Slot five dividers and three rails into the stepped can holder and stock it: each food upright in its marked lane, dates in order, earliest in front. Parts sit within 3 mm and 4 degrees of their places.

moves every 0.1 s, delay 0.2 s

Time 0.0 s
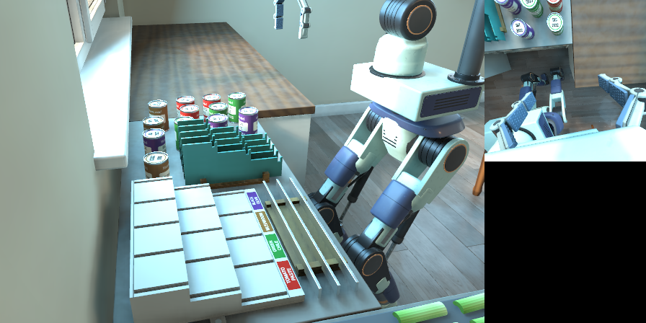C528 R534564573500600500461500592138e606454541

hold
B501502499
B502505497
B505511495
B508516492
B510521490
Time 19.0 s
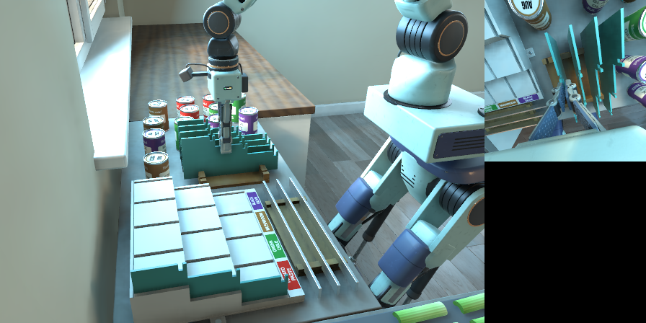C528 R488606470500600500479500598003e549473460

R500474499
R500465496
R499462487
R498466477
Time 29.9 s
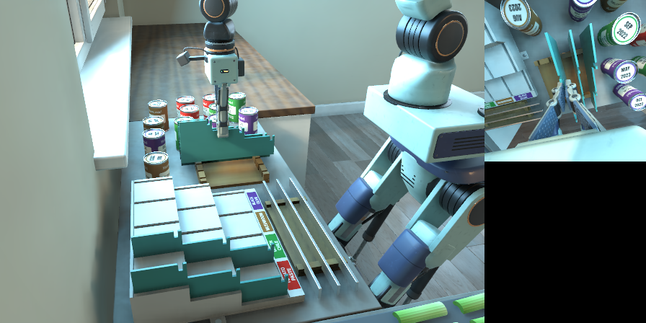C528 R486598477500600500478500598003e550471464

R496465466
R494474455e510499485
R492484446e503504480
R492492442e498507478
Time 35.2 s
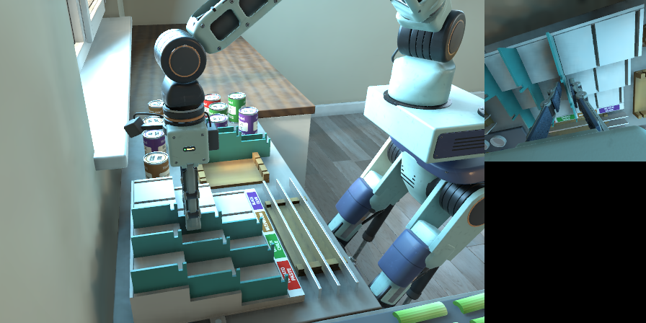C528 R476607402500600500478500597022e546492430

R501463502
R501459509
R502462517
R503472529
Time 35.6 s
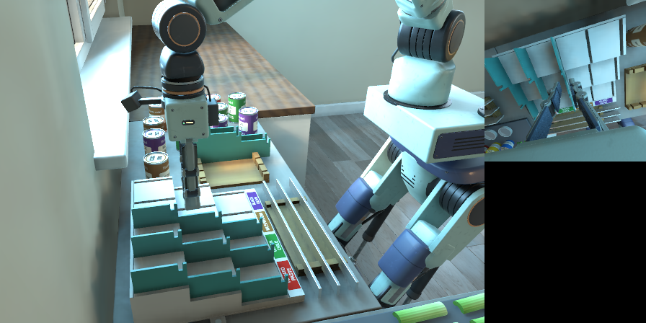C528 R476592403500600500478500597022e550485434

R504481538
R505490549e509481520
R506496556e509483521
R507498558
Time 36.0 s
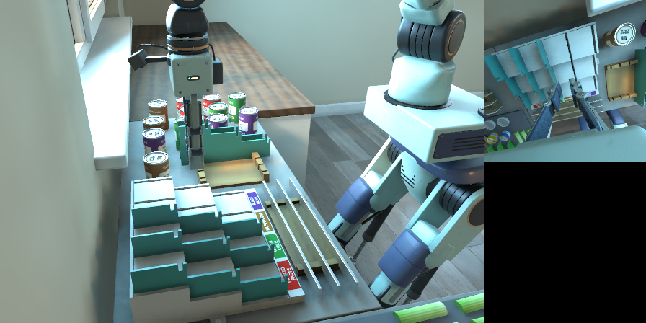C528 R477583420500600500478500597022e554476443

R507498561
R507497561
R507498560
R506498559
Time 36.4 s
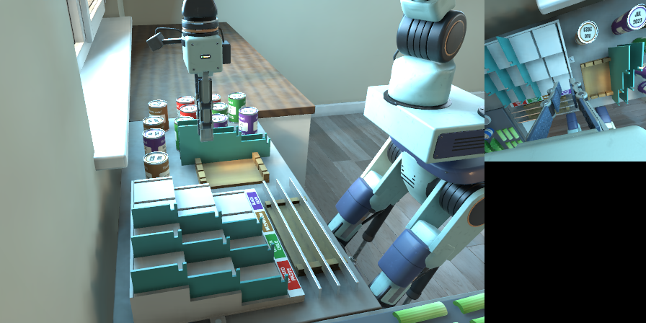C528 R480582446500600499478501598022e557469454

R506498559
R506498555
R506500549
R504507540501501500500
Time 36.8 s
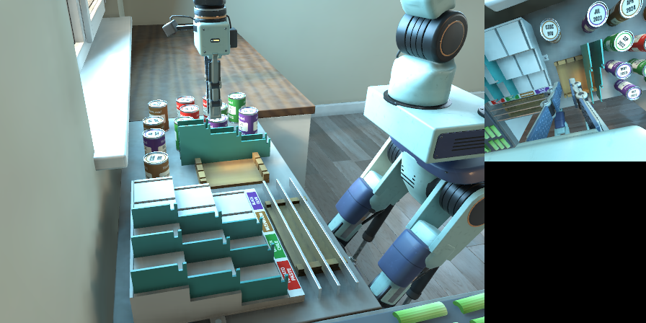C528 R483581471500600499478501597022e558466464

R503514531
R502520519
R501521511500500500500
R500517504
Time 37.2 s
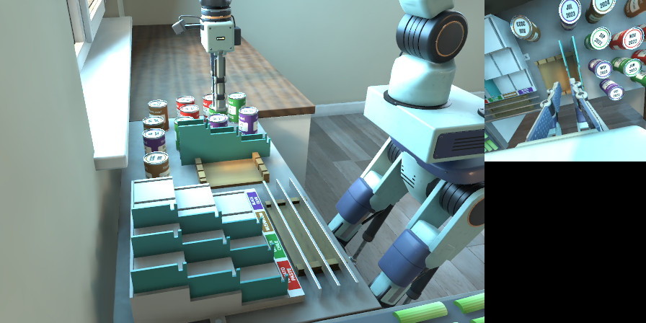C528 R484585485500600500479500598022e556466468

R500511501
R500505500
hold
hold
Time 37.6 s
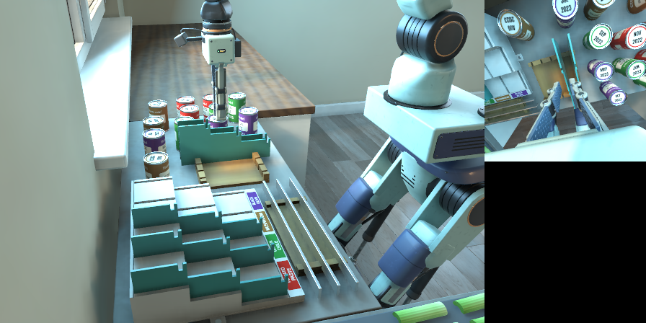C528 R484592487500600500479500598022e552469469

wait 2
R500505500
R500511500
R500519500e489507495
R499525499
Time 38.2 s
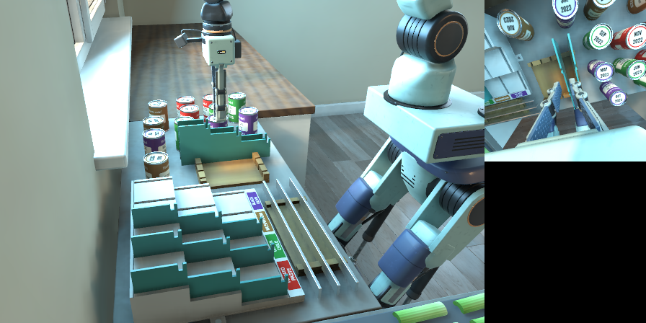C528 R484593486500600500479500598022e551469468

R499525499
R500521500
R500513500
R500508499
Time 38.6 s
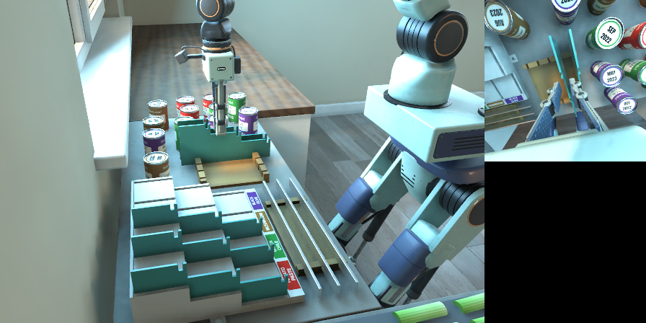C528 R484602486500600500479500598022e546473467

hold
R500501500
hold
hold
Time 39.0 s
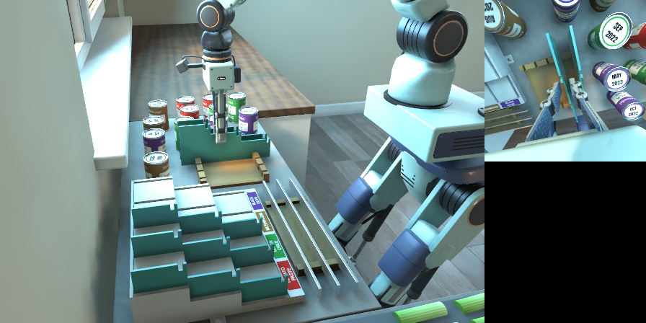C528 R484606486500600500479500598022e544475467

R500500500500500500478
hold
hold
hold
hold
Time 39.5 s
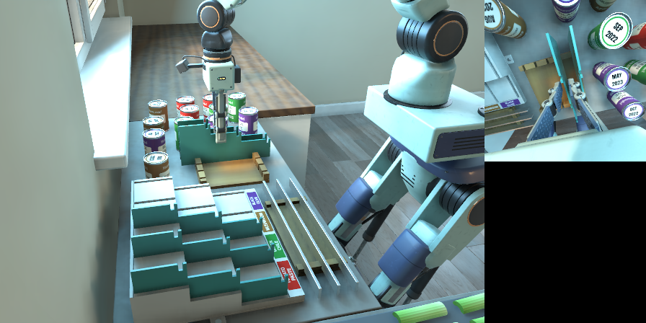C528 R484606486500600500479500598012e544475467

hold
hold
hold
R500493500
R500485500
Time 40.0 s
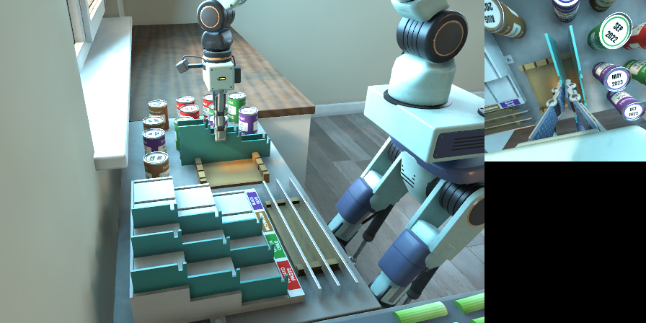C528 R484606486500600500479500598003e544475467

R500471498
R499460493
R497454484
R495456475
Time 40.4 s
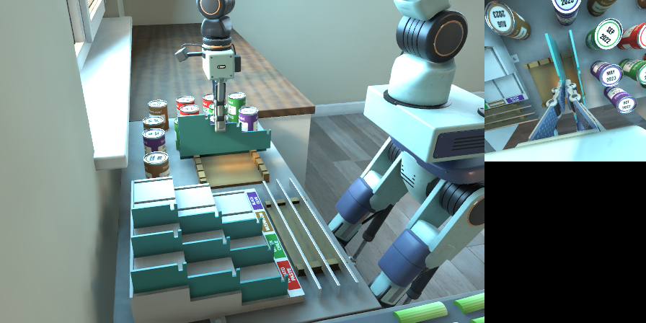C528 R484595485500600500479500598003e551470467

R493466463
R490475452
R489485445
R488492440500499500500e497509475
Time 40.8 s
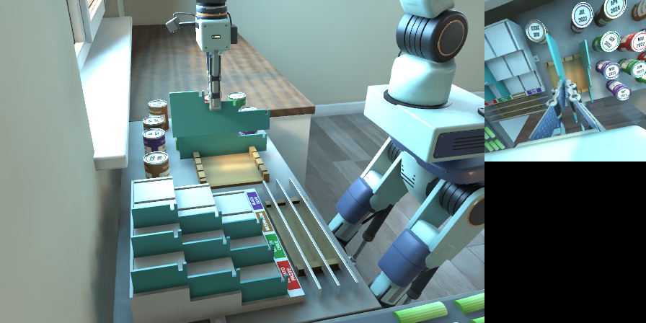C528 R481580473500600500479500598003e557466465

R488497440e494512474
R487497438
R488497443
R490499448
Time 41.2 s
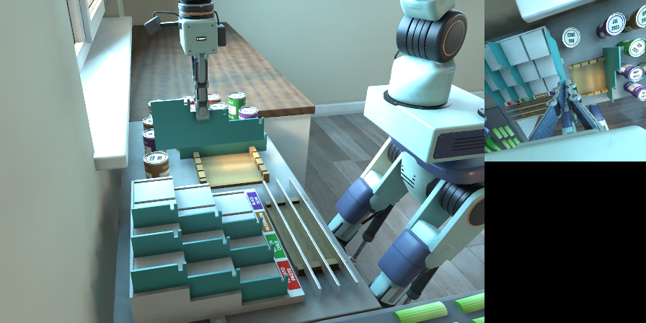C528 R476577443500600501478500598003e556471452

R492506459500500500500
R493513467
R495519479
R497521489
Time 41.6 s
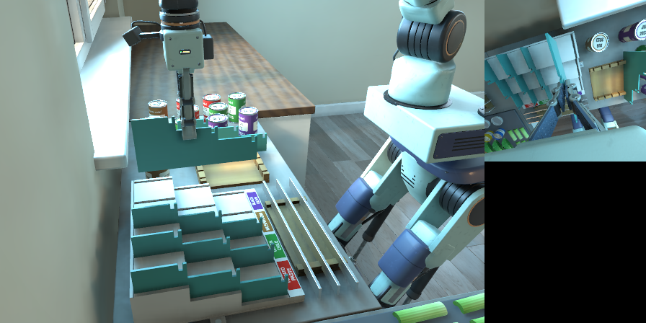C528 R472579424501600501478499597003e552478444

R499517495
R500511499
R500505500
hold
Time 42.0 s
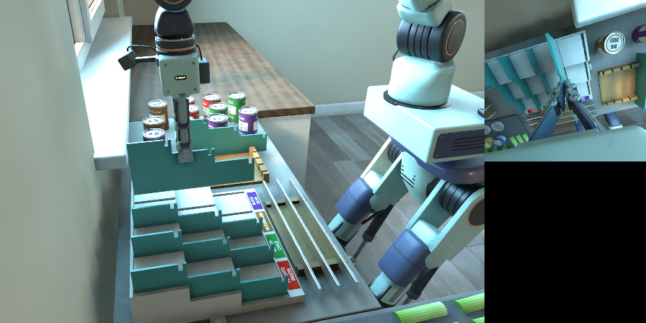C528 R471587421500600501478499597003e549481442

hold
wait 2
R500502500
R500506500499500500500
R500510499
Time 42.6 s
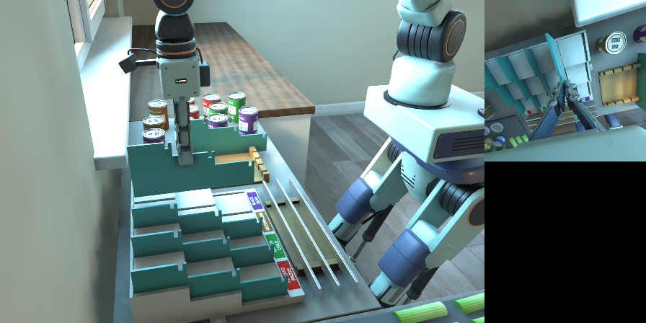C528 R471587421500600500478500597003e549481441

R500512500
R499517500
R499522499
R499524499
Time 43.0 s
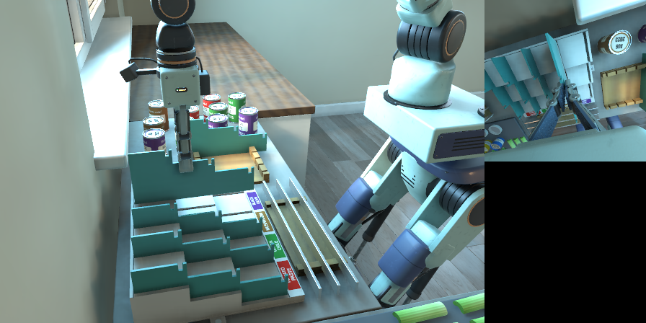C528 R471592421500600500478500598003e548482441

R499523499
R499522499
R499520499
R499515499
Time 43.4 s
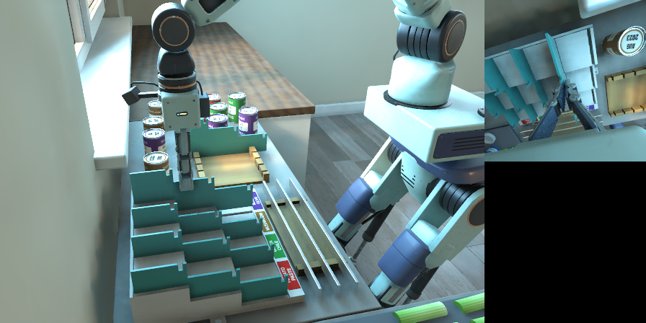C528 R471603421500600500478500598003e544487439

R499509499
R499504499
hold
hold
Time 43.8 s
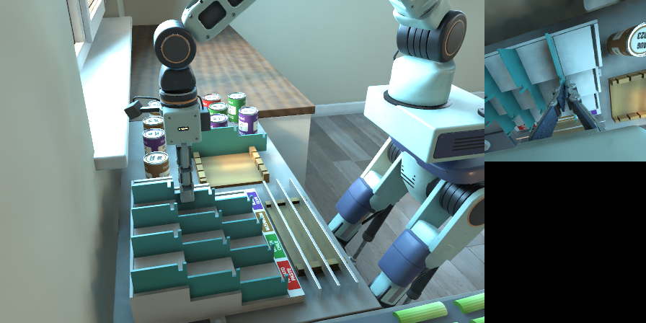C528 R471608421500600500478500598003e542489438

hold
hold
R499501499500500500516
R499500499
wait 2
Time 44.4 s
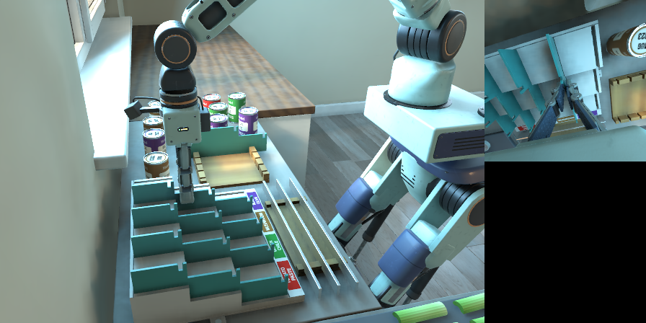C528 R471608420500600500478500597013e542489438

hold
hold
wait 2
R500493500
R500485500
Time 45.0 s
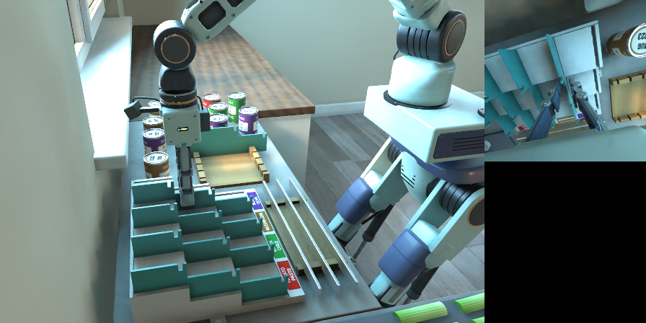C528 R471608421500600500478500598022e542489438

R500472500e510488502
R501462503e513484504
R502459510e514482510
R503463518e513482514
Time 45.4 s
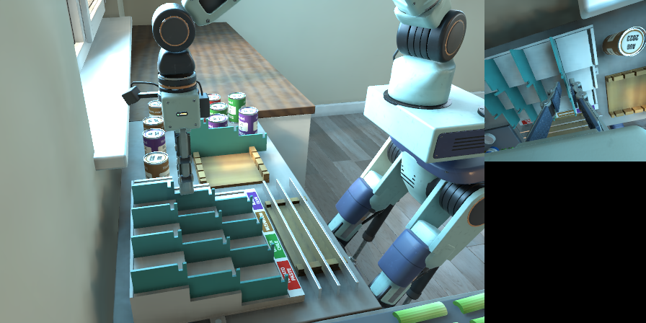C528 R471596421500600500478500598022e546484440

R505473531e511482517
R507482541
R508491551
R509495559
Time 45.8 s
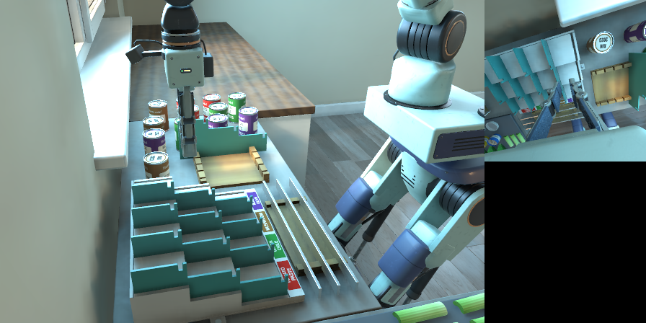C528 R473584433500600500478500597022e552476447

R510497560
R510497561
R510498560
R509498560
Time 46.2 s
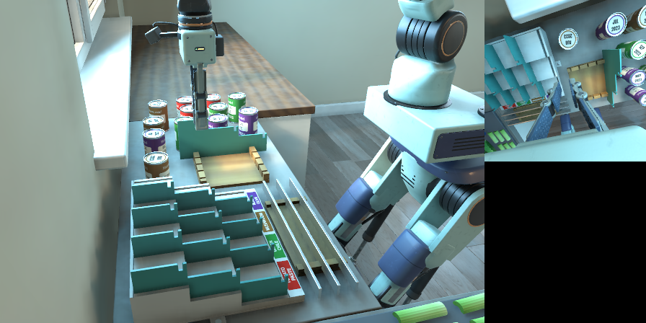C528 R477582459500600499478500598022e554470459

R509498557
R509500551
R507506541
R505513533
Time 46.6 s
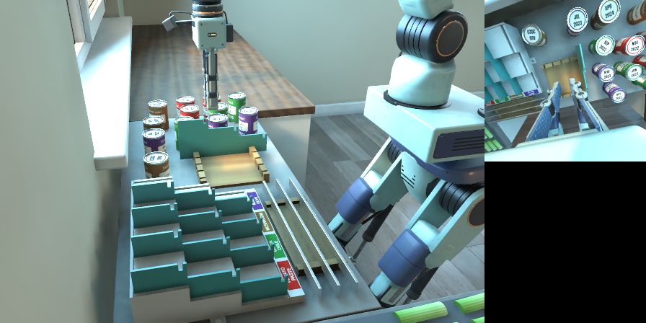C528 R481581484500600499478500598022e555467468

R503519522e489506503
R502522511e488507499
R501518504
R500512501
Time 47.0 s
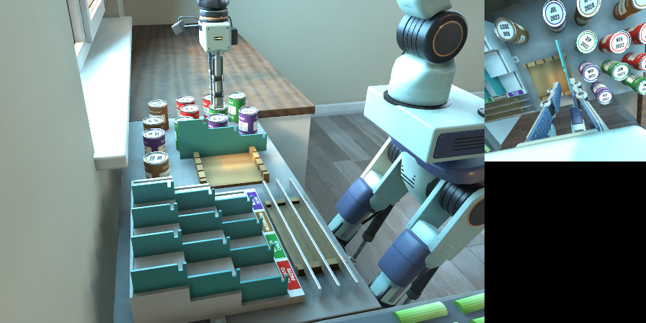C528 R482589494500600500478500598022e551469471

hold
R500501500
hold
hold
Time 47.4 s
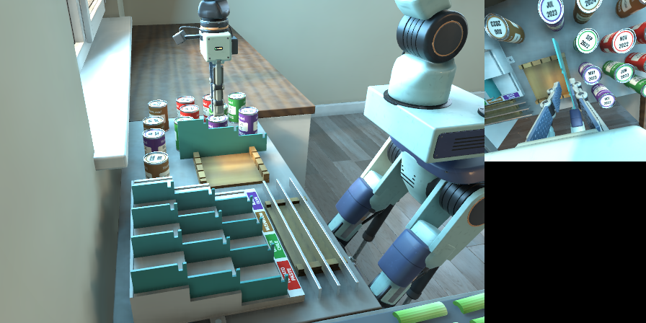C528 R482592495500600500478500598022e549470471

hold
R500506500
R500511501
R500512501
R500511500
R500515499
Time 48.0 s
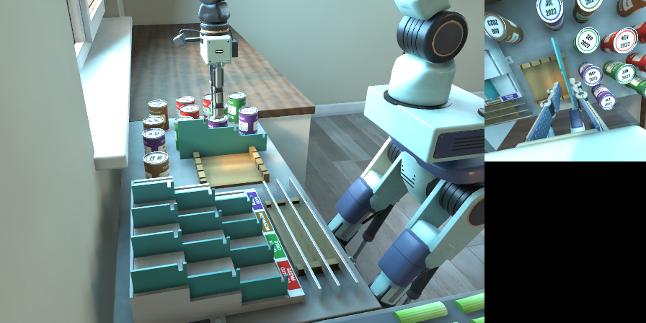C528 R482595495500600500478500598022e548471471

R500520500
R500519500
R500515500
R500510500
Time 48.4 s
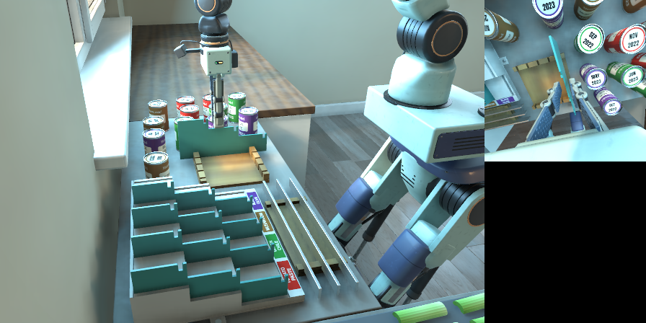C528 R482602495500600500478500598022e544474471

R500507500
hold
hold
hold
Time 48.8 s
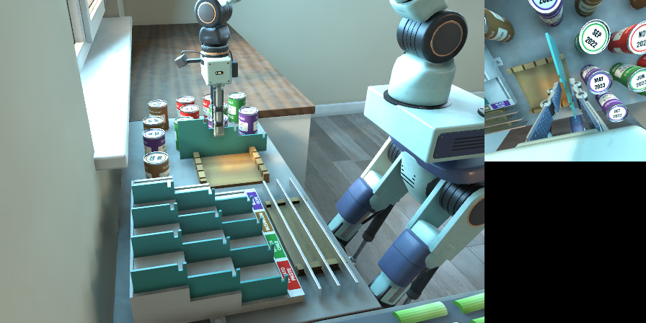C528 R482606495500600500478500598022e542476471

R500500500499500500478
hold
hold
hold
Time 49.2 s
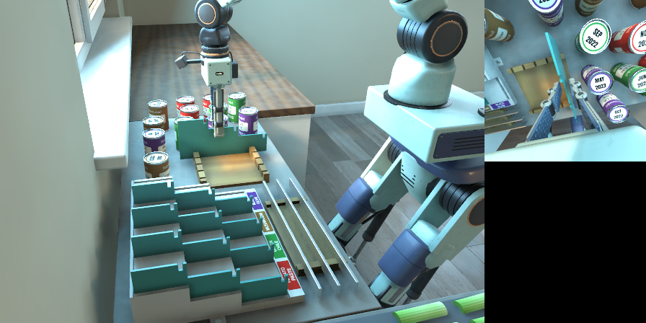C528 R482606495500600500478500598012e542476471

hold
hold
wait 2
R500494500
R500486500
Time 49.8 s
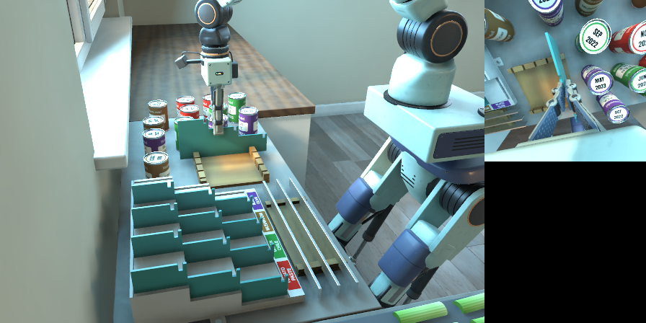C528 R482606495500600500478500598003e542476471

R500474498
R499466496
R497463489
R495466480
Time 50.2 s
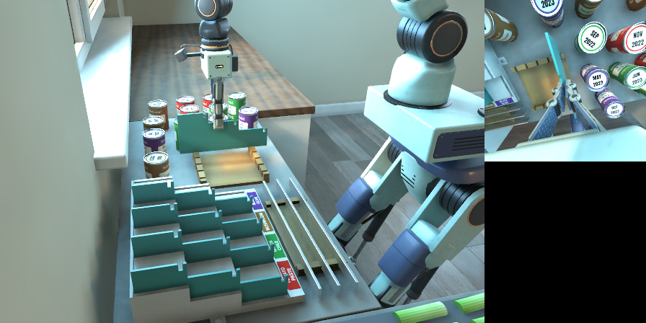C528 R482600495500600500478500598003e545473471

R491472468501500500500e512495484
R488480458
R486486450
R486489447
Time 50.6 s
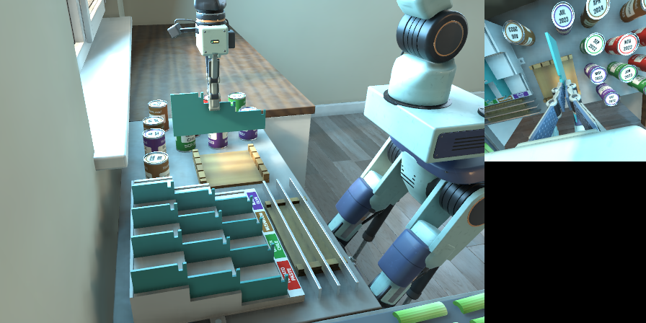C528 R479585483499600500478500598003e553469465

R485489445
R485490446500500500500
R487493453
R489495459
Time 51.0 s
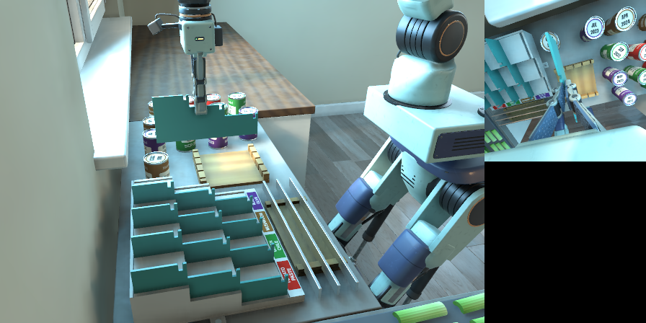C528 R473579460500600501478499598003e552472457

R491502467
R493510474
R495517483
R497520490
